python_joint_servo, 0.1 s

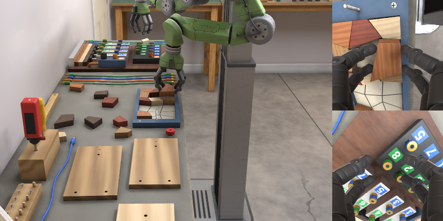R joints 56 -19 73 55 124 142 -71, 306 -532 128, 0 0 -100, -76 65 0, 45, tips 19 -31 147, 18 30 147, -18 30 147, -18 -30 146. L joints -16 -65 21 139 37 -106 43, 165 154 62, 10 -10 -99, -99 11 -11, 34, tips 19 26 146, 18 -24 146, -18 -31 147, -18 30 147. Torso joints 802. Base. Camera 176 1808 679, 0 -92 -40, -100 0 0
right.servo_j([0.975, -0.324, 1.277, 0.963, 2.173, 2.477, -1.235])
right.gripper.move(0.045)
right.move_thumb(0.019, -0.031, 0.147)
right.move_index(0.018, 0.030, 0.147)
right.move_middle(-0.018, 0.030, 0.147)
right.move_ring(-0.018, -0.030, 0.146)
left.servo_j([-0.285, -1.140, 0.366, 2.424, 0.653, -1.849, 0.752])
left.gripper.move(0.034)
left.move_thumb(0.019, 0.026, 0.146)
left.move_index(0.018, -0.024, 0.146)
left.move_middle(-0.018, -0.031, 0.147)
left.move_ring(-0.018, 0.030, 0.147)
torso.move(0.802)
base.move(0.000, 0.000, 0.000)

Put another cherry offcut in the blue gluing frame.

right.move_thumb(0.019, -0.032, 0.147)
right.move_index(0.018, 0.031, 0.147)
right.move_ring(-0.018, -0.029, 0.146)
left.servo_j([-0.280, -1.134, 0.360, 2.416, 0.649, -1.838, 0.742])
left.gripper.move(0.030)
left.move_thumb(0.019, 0.025, 0.145)
left.move_index(0.018, -0.022, 0.145)
left.move_middle(-0.018, -0.022, 0.145)
left.move_ring(-0.018, 0.022, 0.145)
